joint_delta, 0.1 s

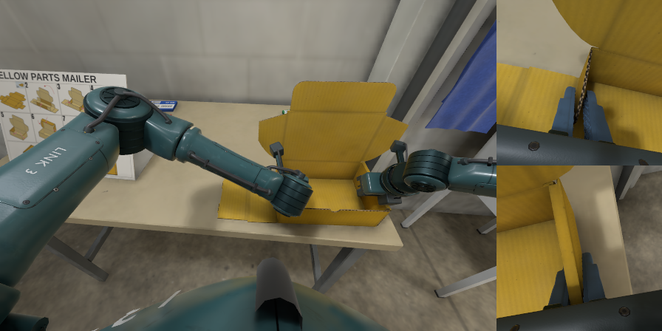R joints 102 61 -123 116 59 -51 63, 487 -277 23, 46 3 -89, 7 -100 0, 9. L joints 90 4 -113 103 37 -85 115, 488 -34 44, 75 4 -66, 6 -100 0, 12. Torso joints 328. Base. Head 6 44. Camera 110 9 460, 72 7 -69, 10 -99 0

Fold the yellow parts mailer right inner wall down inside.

R510499488501494505510491 L546529551518588515449506 T493 B500500500
